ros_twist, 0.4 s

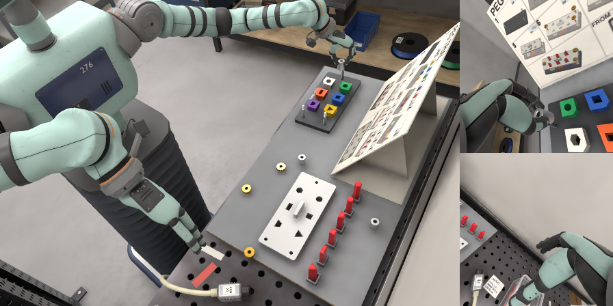R 525 -110 367, 0 0 -100, 100 0 0, 81, tips 13 -10 103, 18 89 104, 3 89 105. L 401 649 119, 0 -1 -100, -83 -56 1, 12, tips 13 -27 104, 18 -51 105, 4 -52 105. Base. Camera 823 -190 866, -51 38 -78, 75 64 -18

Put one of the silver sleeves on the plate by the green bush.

right_twist: {linear: {x: 0.000, y: 0.000, z: 0.000}, angular: {x: 0.00, y: 0.00, z: 0.00}}
right_gripper: {position: 0.081}
right_thumb: {thumb_x: 0.000, thumb_y: 0.000, thumb_z: 0.000}
right_index: {index_x: 0.000, index_y: 0.000, index_z: 0.000}
right_middle: {middle_x: 0.000, middle_y: 0.000, middle_z: 0.000}
left_twist: {linear: {x: -0.006, y: 0.052, z: 0.002}, angular: {x: 0.00, y: 0.00, z: 0.04}}
left_gripper: {position: 0.000}
left_thumb: {thumb_x: 0.000, thumb_y: 0.000, thumb_z: 0.000}
left_index: {index_x: 0.000, index_y: 0.000, index_z: 0.000}
left_middle: {middle_x: 0.000, middle_y: 0.000, middle_z: 0.000}
cmd_vel: {linear: {x: 0.000, y: 0.000}, angular: {z: 0.000}}
